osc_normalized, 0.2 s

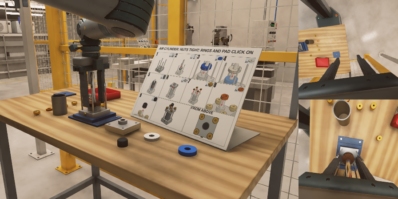R 486 -228 906, 0 0 -100, 100 1 0, 62. L 560 383 1296, -1 -1 -100, -1 100 0, 70. Base. Camera -100 -953 1140, 76 60 -24, 62 -79 -1

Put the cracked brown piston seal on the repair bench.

[0.000, 0.000, 0.000, 0.000, 0.000, 0.000, 0.81, 0.000, 0.000, 0.000, 0.000, 0.000, 0.000, -0.10, 0.000, 0.000, 0.000]
